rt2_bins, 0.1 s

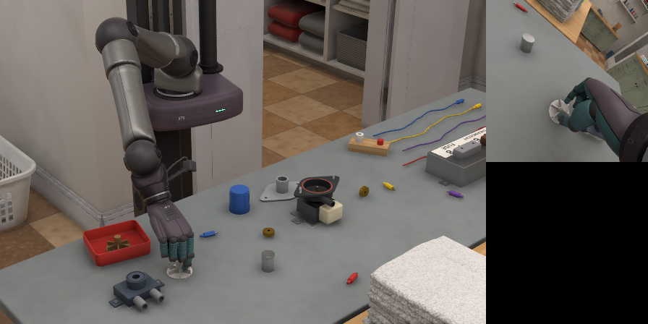R 683 -268 31, 0 0 -100, 99 15 0, 14, tips 15 26 124, 15 68 125, 6 43 74, -10 40 66, -21 39 60. Base. Camera 2046 -820 1014, -79 41 -45, 46 89 0

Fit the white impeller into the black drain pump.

0 128 128 127 129 128 130 236 128 128 128 128 128 128 128 128 128 128 128 128 128 128 128 128 128 128
